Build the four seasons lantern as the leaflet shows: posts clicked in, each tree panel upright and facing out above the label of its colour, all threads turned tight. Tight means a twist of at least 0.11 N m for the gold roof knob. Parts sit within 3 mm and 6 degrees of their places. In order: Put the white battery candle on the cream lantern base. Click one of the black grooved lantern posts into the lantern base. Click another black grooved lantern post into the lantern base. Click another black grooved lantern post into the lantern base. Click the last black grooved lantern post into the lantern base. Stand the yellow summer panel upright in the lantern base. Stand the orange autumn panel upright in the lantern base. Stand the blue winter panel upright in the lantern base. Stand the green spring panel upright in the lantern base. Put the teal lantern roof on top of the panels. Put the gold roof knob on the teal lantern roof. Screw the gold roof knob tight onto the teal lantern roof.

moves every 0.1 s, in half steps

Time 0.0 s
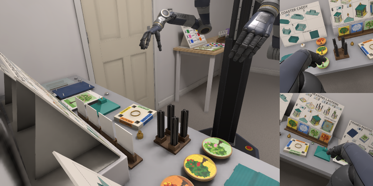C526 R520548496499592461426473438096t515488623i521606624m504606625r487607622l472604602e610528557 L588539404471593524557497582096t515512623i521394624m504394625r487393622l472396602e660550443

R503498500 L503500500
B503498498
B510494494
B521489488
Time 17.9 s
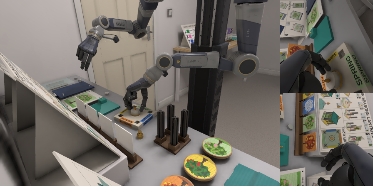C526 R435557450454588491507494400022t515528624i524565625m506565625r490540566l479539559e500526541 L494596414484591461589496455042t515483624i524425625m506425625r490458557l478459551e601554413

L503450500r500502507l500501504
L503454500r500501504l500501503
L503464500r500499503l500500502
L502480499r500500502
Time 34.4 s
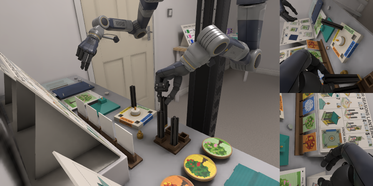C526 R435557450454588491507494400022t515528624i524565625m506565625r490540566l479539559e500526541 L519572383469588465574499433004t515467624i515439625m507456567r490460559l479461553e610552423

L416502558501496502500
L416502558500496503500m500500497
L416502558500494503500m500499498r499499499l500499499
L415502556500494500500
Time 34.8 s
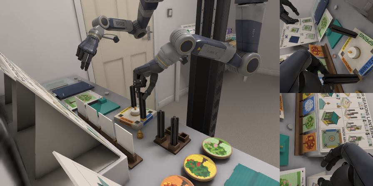C526 R435557450454588491507494400022t515528624i524565625m506565625r490540566l479539559e500526541 L500573396470588464577500436004t515467624i515439625m507456564r490459557l479460552e603553416

L415502556500496500500
L417502555501496502500m500499499r500498499l500499499
L421502552501496502500
L437500543501496502500
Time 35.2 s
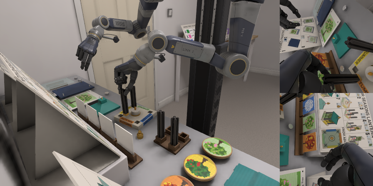C526 R435557450454588491507494400022t515528624i524565625m506565625r490540566l479539559e500526541 L481573408471588463579500438005t515467624i515439625m507455563r490457556l478458551e589553409

L456500532
L479500515
hold
hold
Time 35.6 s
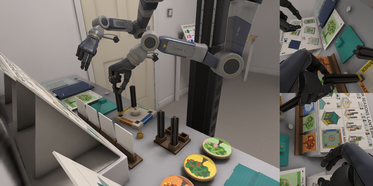C526 R435557450454588491507494400022t515528624i524565625m506565625r490540566l479539559e500526541 L477574411471588463579500439005t515467624i515439625m507455563r490457556l478458551e583552408

hold
hold
L503502500500496503500
L503506500500494503500
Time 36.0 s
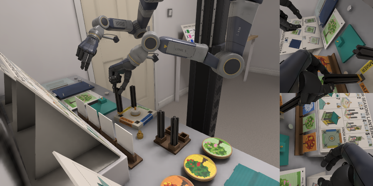C526 R435557450454588491507494400022t515528624i524565625m506565625r490540566l479539559e500526541 L477574411471588462580501440005t515467624i515439625m507455563r490457556l478458551e584552408

L504508499501494502500
L504506499502494503500
L503508498
L502512499
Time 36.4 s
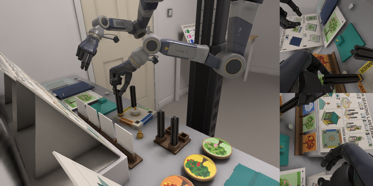C526 R435557450454588491507494400022t515528624i524565625m506565625r490540566l479539559e500526541 L477576411471588462582503443005t515467624i515439625m507455563r490457556l478458551e586552409

L503514500
L503512500
hold
L503500500
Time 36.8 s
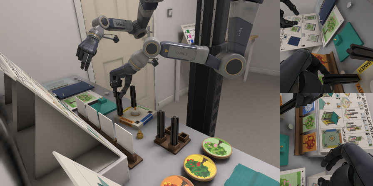C526 R435557450454588491507494400022t515528624i524565625m506565625r490540566l479539559e500526541 L477578411471588462582503443005t515467624i515439625m507455563r490457556l478458551e586552409

hold
hold
L503502500t503478492i504521492m500501501r500500501l500500501
L503508500t504467485i506531484
L503512500t505465483i507533482
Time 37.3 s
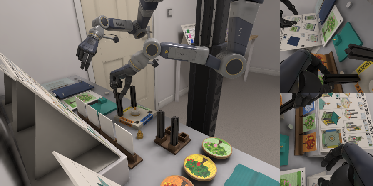C526 R435557450454588491507494400022t515528624i524565625m506565625r490540566l479539559e500526541 L477579411471588462582503443003t515466624i517440625m507456563r490457557l478458552e587552409

L502514499i506534482r500500499l501500500
L503518498m500499499
L504520499
L504520499t508466484l500500499
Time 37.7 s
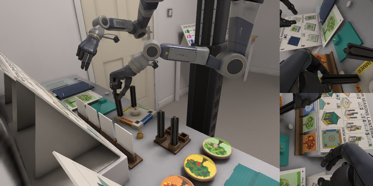C526 R435557450454588491507494400022t515528624i524565625m506565625r490540566l479539559e500526541 L477580411470587462582504443003t512465624i516440625m507455563r490457556l478458551e587552409

L506518498
Lt507466483
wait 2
L503508498
L503500498
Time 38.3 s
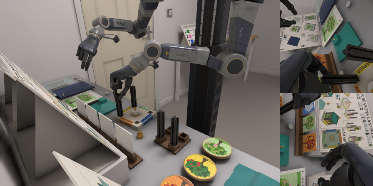C526 R435557450454588491507494400022t515528624i524565625m506565625r490540566l479539559e500526541 L477580411470588462582504443003t512466624i516440625m507455563r490457556l478458551e587552409

L503496498
L503496498
L504496499
hold
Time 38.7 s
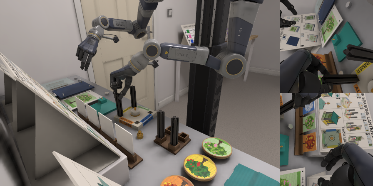C526 R435557450454588491507494400022t515528624i524565625m506565625r490540566l479539559e500526541 L477580411471588463582503443003t513466624i516440625m507455563r490457556l478458551e587552409

L503496500
hold
Lt506467485i507532483
Lt503483494i503516494
L503498500t500500499i500499500
L503500500t500501500i500498500
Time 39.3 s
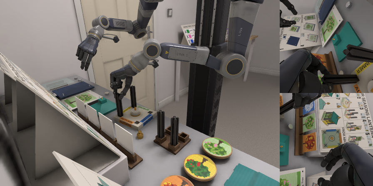C526 R435557450454588491507494400022t515528624i524565625m506565625r490540566l479539559e500526541 L477580411471588462582503443006t513468624i516439625m507455563r490457556l478458551e587552409

Lt500502500i499497500
L503486500t500503500i499497500
L503468500t501509500i500491500m500501503r500501502l500501502
L511448492499502498500i500492500m500501504r500501504l500501503
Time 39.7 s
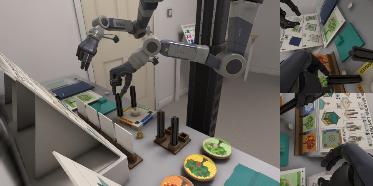C526 R435557450454588491507494400022t515528624i524565625m506565625r490540566l479539559e500526541 L478575411471588462582503443014t513474624i515433625m507455564r490458557l478459552e586552409

L525432477500506497500t502506500i500495500m499501508r500503505l501502506
L546444457502508496500m499501507r500501506l500501504
L566476440499510496500t501500500m499500506l500500502
L577500432499510496500m500500502r500499503l500500502
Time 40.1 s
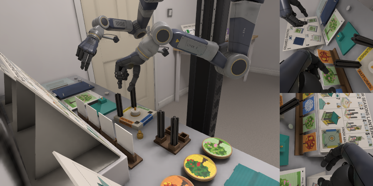C526 R435557450454588491507494400022t515528624i524565625m506565625r490540566l479539559e500526541 L488566400471589464578500437019t515477624i515429625m506456572r490460563l478460556e589553409

L577506429499508496500m500500502r500500502
L576508431499508496500m500500502r500500502
L576510431499508496500l501500502
L576510431499508496500r500500501
